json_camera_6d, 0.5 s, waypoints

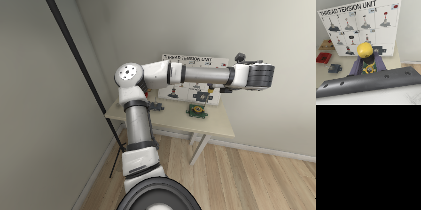R 274 -106 523, -1 -13 99, 100 -1 1, 33. Base. Head 1 42. Camera 496, 0 -74 -67
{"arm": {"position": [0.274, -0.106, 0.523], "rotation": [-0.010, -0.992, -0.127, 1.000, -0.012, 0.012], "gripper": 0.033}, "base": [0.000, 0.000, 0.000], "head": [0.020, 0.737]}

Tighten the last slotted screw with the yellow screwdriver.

{"arm": {"position": [0.276, -0.101, 0.526], "rotation": [-0.014, -0.992, -0.126, 1.000, -0.016, 0.016], "gripper": 0.000}, "base": [0.000, 0.000, 0.000], "head": [0.020, 0.737]}
